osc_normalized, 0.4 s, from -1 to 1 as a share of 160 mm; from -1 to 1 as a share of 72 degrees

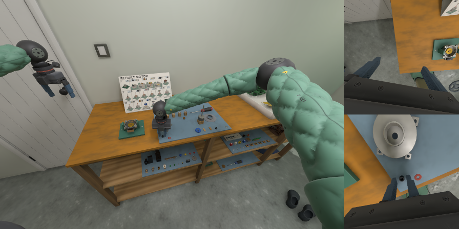R 647 111 883, 0 0 -100, 6 -100 0, 26. L 657 652 1148, 0 0 -100, 0 -100 0, 110. Camera 149 13 1460, 78 6 -63, 7 -100 0

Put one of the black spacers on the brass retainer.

[-0.004, -0.002, -0.019, 0.000, 0.000, 0.000, 0.86, -0.003, 0.000, 0.002, 0.000, 0.000, 0.000, -1.00]
